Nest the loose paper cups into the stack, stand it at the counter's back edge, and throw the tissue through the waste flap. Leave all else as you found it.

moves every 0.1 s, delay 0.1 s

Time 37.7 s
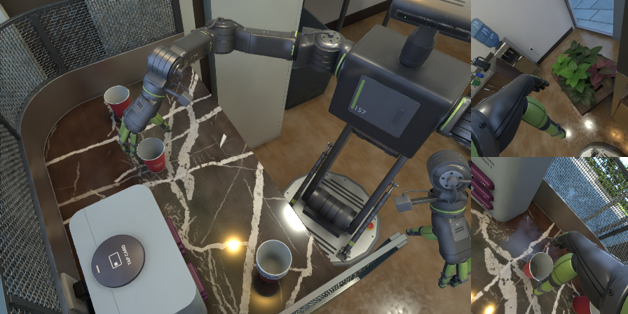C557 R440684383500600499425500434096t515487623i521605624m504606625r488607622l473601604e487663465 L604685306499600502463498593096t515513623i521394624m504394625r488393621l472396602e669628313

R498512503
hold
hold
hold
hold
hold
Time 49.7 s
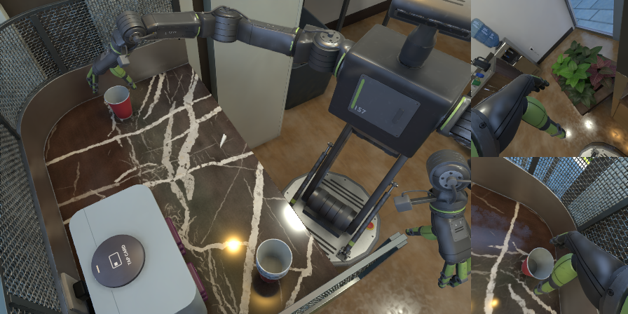C557 R404689436501600499401501490096t515488623i521606624m504606626r488606622l472605602e490663478 L604685306499600502463498593096t515513623i521394624m504394625r488393621l472396602e669628313

hold
hold
hold
R503498499
hold
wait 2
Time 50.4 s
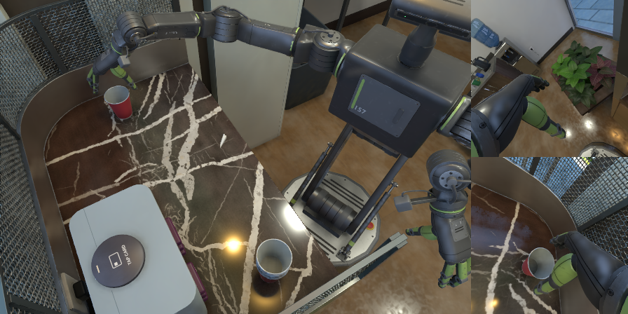C557 R404689436500600499401500490096t515488623i521606624m504606626r488606622l472605602e490663478 L604685306499600502463498593096t515513623i521394624m504394625r488393621l472396602e669628313

R503510500t500506501i500497501m500496499r500496500l500498502
R503520501t500517501i500488501m500488499r500488500l501491505
R502518501t500517501m500489500r500488500
R502509500t500513500i500488500m500487500r500488500l501490505
Rt500502500m500494500r500494500l500493503
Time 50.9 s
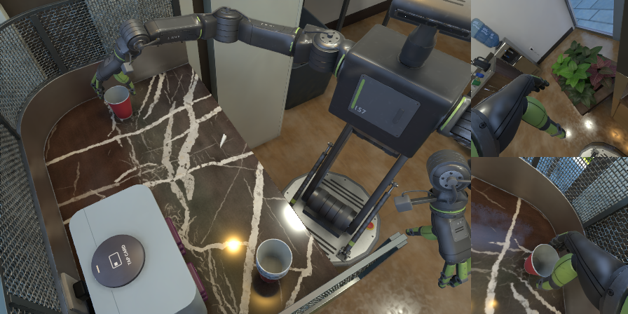C557 R405695436500600500401500490079t515502624i521595626m504597625r488596622l472597606e491665481 L604685306499600502463498593096t515513623i521394624m504394625r488393621l472396602e669628313

Rt500505500i500499500m500499500r500496500l500496502
Rt501509500i500498500m500501500
Rt501510500
Rt501509500i500494501m500498500r500497500l500499500
Rt500508500i500492501m500497500r500496500l500498500
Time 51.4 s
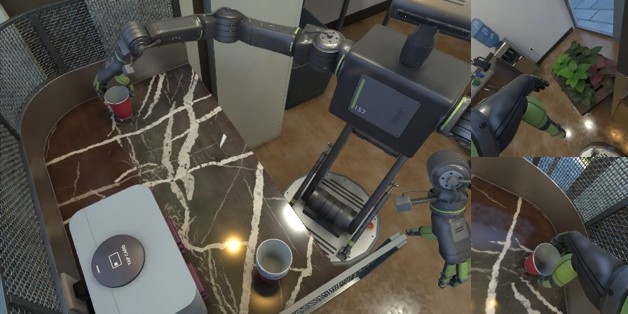C557 R405696436500600499401500490070t515508624i521594625m504592625r488590622l473590609e491665481 L604685306499600502463498593096t515513623i521394624m504394625r488393621l472396602e669628313

R501496500m500496500
R502485500500499500500
R502471500500497500500t500508500m500498500
R502457500500495500500
R502448499500494500500
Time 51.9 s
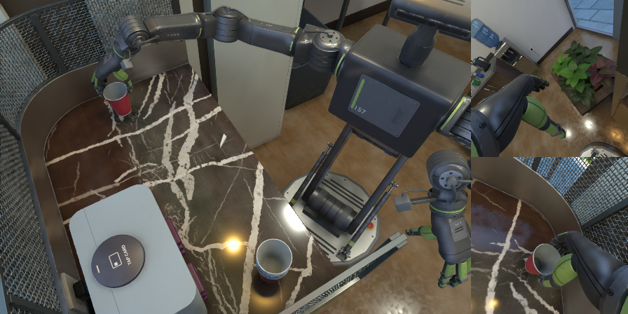C557 R405690436501600499401500488067t515509624i521591625m504590625r488586622l474584610e491663480 L604685306499600502463498593096t515513623i521394624m504394625r488393621l472396602e669628313

R505445496500494501500
R509447492501493500500
R517455482501492500500e500480486
R526465472500491500500
R533478466500492500500t501507500i499494500m500497500r500499500l499502499
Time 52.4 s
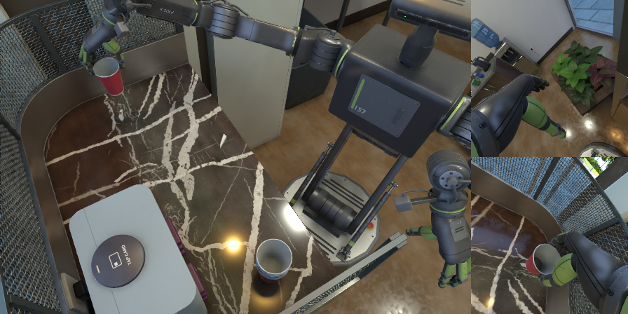C557 R408663432500600500403500475065t515511624i521591625m504590625r488586622l474584611e489653471 L604685306499600502463498593096t515513623i521394624m504394625r488393621l472396602e669628313

R536489462500492500500
R537497460500492500500
R538499459500493500500
R538500460500493500500t501505500i500497500m500499500l499504498
R538499460500492500500t501503500i500498500l499504498
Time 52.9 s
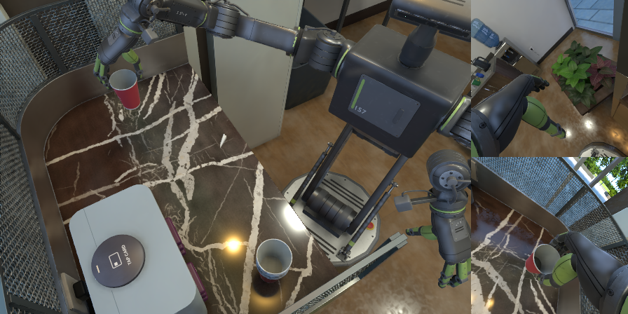C557 R427658411500600500408500461063t515511624i521590625m504588625r488585622l474583611e489653470 L604685306499600502463498593096t515513623i521394624m504394625r488393621l472396602e669628313

R537498460500492500500t500502500m501500500
R537499459499493499500i500499500
R537499459499493499500t499501500m500501500
R537499460500493500500
R537499460500492500500i500498501
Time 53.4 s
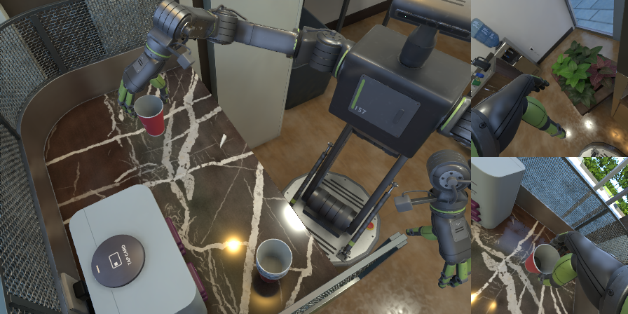C557 R449658387500600500415500447065t515510624i521590625m504589625r488585622l473583611e487653459 L604685306499600502463498593096t515513623i521394624m504394625r488393621l472396602e669628313

R537499460500492500500t500504500i500496501m500499500
R537498461500493500500t501506500i500495501m500498500
R537499461500493500500t501507500i500494500
R537499460500493500500t501508500
R537499460499492500500
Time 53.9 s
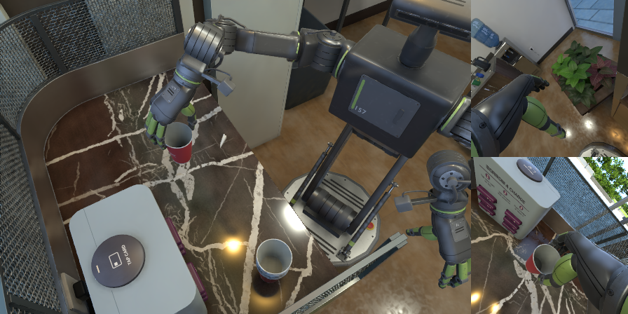C557 R467658367500600500423500437064t515511624i521590626m504589625r488585622l473583611e487651447 L604685306499600502463498593096t515513623i521394624m504394625r488393621l472396602e669628313

R537499461499492500500l499503498
R537499461500493500500t500505500i500497501
R537499460500493500500t500503500i500498500
R537499460500493500500t500502500l499503498
R536499461499492500500t500504500i500495500l499503498
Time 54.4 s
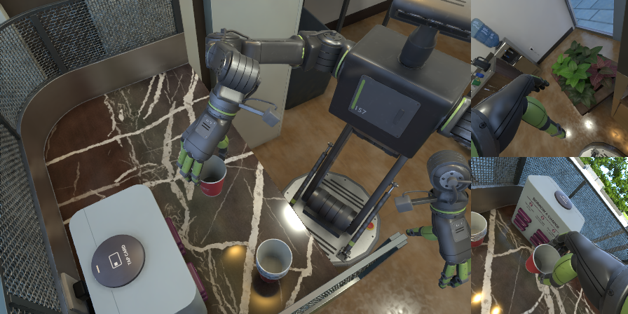C557 R487658344500600500432500426063t515512625i521590626m504589625r488585622l473583611e491647428 L604685306499600502463498593096t515513623i521394624m504394625r488393621l472396602e669628313

R536499461499492500500t500505500l499503498
R536499461500493500500i500496501r499499500l499503498
R537499461500493500500t500504500i500498500l499503498
R537500462499493500500t500503500l499503498
R535499463499493500500t500506500i500495500l499504498
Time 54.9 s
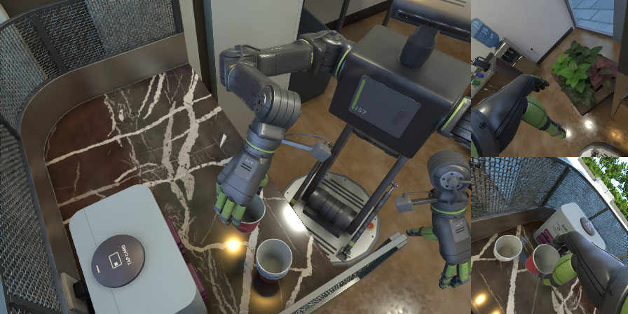C557 R508659321500600501444501417063t515511625i521590626m504589625r487585622l473582611e502644408 L604685306499600502463498593096t515513623i521394624m504394625r488393621l472396602e669628313

R528499470499494500500t500506499l499504498
R520499479499496500500t500505500i500497501l499504498
R510499490499498500500t500503500i500498500
Rt500502500l499503498
Ri500496500l499503498
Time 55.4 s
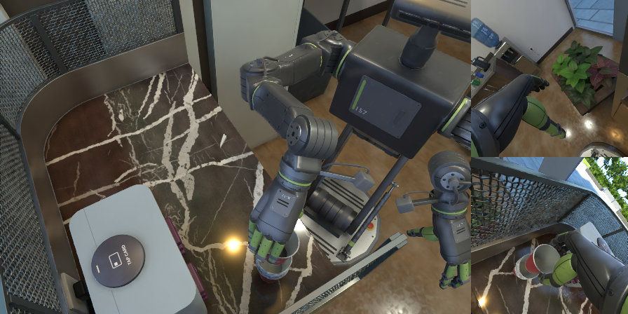C557 R521659306500600500451500413063t515512625i521590626m504589625r487584622l473583611e513642396 L604685306499600502463498593096t515513623i521394624m504394625r488393621l472396602e669628313

Rt501503500l499503498
Ri500498500l499504498
Rt501502500l499504498
R500499502l499504498
R499499503t500502500i500499500m500501500
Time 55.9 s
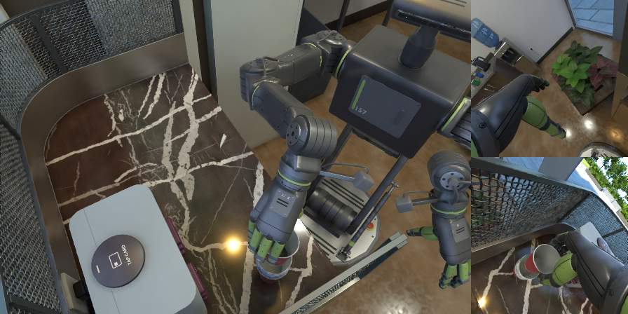C557 R521659307500600500451500413063t515511625i521589625m504588625r487584622l473582611e513642396 L604685306499600502463498593096t515513623i521394624m504394625r488393621l472396602e669628313

hold
Rt500502500
Ri499497501m500499500l499503498
Rt500504500l499503498
Rt500505500i500495501m500498500l499503498
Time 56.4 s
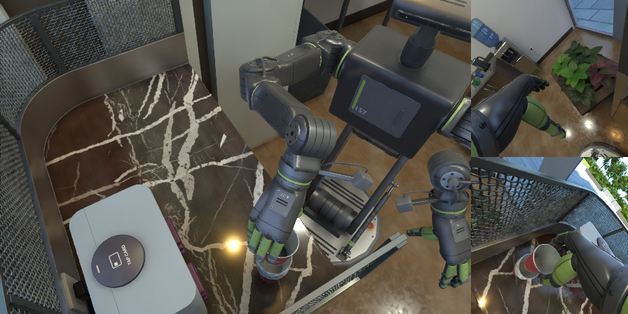C557 R521659307500600500451500413064t515510625i521590625m504589625r487584622l473582611e513642396 L604685306499600502463498593096t515513623i521394624m504394625r488393621l472396602e669628313

R500504502t500507500i500494500l499504498
R501516502500499500500t500508500m500498500l499504498
R501528502l499504498
R501535502t500507499i500496500
R500536502t500505499i500497500
